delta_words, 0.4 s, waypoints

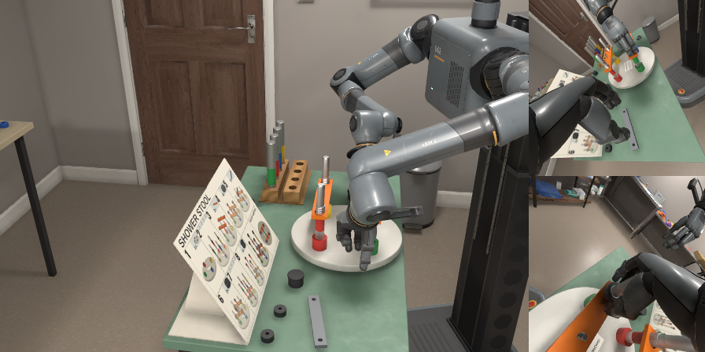R 271 747 1248, -3 100 1, 6 1 -100, 45, tips 17 16 123, 26 77 124, 6 77 124, -13 41 66. L 182 684 951, 0 100 -1, 16 -1 -99, 51, tips 17 -13 124, 27 -80 125, 6 -80 124, -13 -40 67. Base. Camera 916, -1 46 89, 100 3 0

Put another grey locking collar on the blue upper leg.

R left 1 up 2 away 1 tipaway 1 ccw 49 tipright 1 close 1t500500500i500500500m500501500r500500500 L right 0 open 1t500500500i500500500m500500500r500500499 B500500500
